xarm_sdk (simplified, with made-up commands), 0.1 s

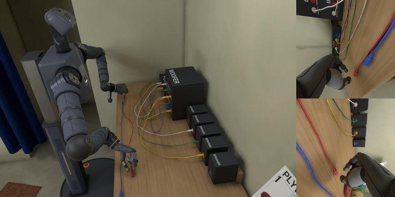R 306 -395 45, 5 -71 -71, 100 4 3, 6, tips 15 31 125, 15 62 125, 6 44 74, -10 40 67, -21 39 60. L 316 365 45, 7 71 -70, -100 7 -3, 6, tips 15 -32 124, 16 -62 125, 6 -44 74, -10 -40 66, -22 -39 60. Base. Camera 335 -1157 915, 10 84 -53, 98 -16 -7
right.set_servo_cartesian([306.0, -395.1, 44.6, 177.7, 45.0, 90.4])
right.set_gripper_position(57)
right.move_thumb(15.2, 31.3, 124.7)
right.move_index(15.4, 61.7, 125.4)
right.move_middle(6.1, 43.7, 74.1)
right.move_ring(-9.8, 40.2, 66.6)
right.move_little(-21.4, 39.0, 59.9)
left.set_servo_cartesian([315.9, 364.7, 44.5, -177.3, 45.2, -92.1])
left.set_gripper_position(51)
left.move_thumb(15.2, -31.8, 124.2)
left.move_index(15.8, -61.6, 125.1)
left.move_middle(6.5, -43.6, 74.5)
left.move_ring(-10.0, -40.0, 65.9)
left.move_little(-21.6, -38.7, 59.7)
base.move(0.0, 0.0, 0.0)

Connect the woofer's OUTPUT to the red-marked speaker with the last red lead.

right.set_servo_cartesian([306.7, -395.0, 40.0, 177.8, 45.1, 90.5])
right.set_gripper_position(60)
right.move_thumb(15.3, 31.2, 124.7)
right.move_index(15.9, 62.7, 125.8)
right.move_middle(5.7, 43.9, 73.6)
right.move_ring(-10.1, 40.0, 66.9)
right.move_little(-21.2, 39.0, 60.0)
left.set_servo_cartesian([316.1, 364.6, 40.1, -177.4, 45.2, -92.2])
left.move_thumb(15.2, -31.6, 124.3)
left.move_index(15.7, -62.0, 125.2)
left.move_middle(6.5, -43.5, 74.9)
left.move_ring(-10.1, -40.9, 66.3)
left.move_little(-21.1, -38.6, 59.2)
